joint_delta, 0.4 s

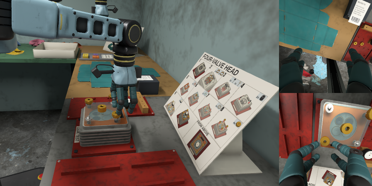R joints 24 91 -32 110 -93 82 119, 392 -434 935, 0 0 -100, 15 99 0, 30, tips 18 -23 131, 19 23 131, -19 22 131, -19 -23 131. L joints 104 32 -90 83 -79 99 -37, 518 134 1090, 0 0 -100, 0 -100 0, 112, tips 19 66 131, 19 -66 131, -19 -66 131, -19 66 131. Torso joints 712. Base. Camera 155 -934 1213, 47 80 -38, 87 -48 7

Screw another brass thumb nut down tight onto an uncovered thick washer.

R576349501526413630416490t500506500i500494500m500495500r500506500 L500500500499500500499500 B500500500
